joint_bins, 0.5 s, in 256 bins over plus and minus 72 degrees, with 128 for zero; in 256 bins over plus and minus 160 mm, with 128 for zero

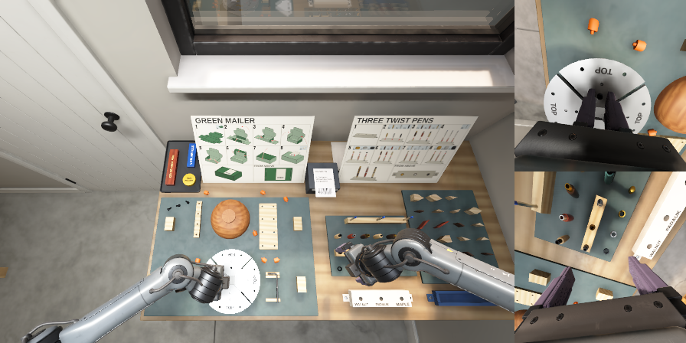R joints 20 66 -71 119 -55 -42 3, 219 -299 990, 0 0 -100, -86 -51 0, 94. L joints -3 34 -54 110 -58 -70 23, 167 130 937, -1 0 -100, 100 -6 -1, 20. Torso joints 785. Base. Head 0 69. Camera 216 0 1812, 36 0 -93, 0 -100 0

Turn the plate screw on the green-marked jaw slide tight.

128 128 128 128 128 128 128 255 101 119 153 132 163 119 179 54 128 128 128 128 128 128
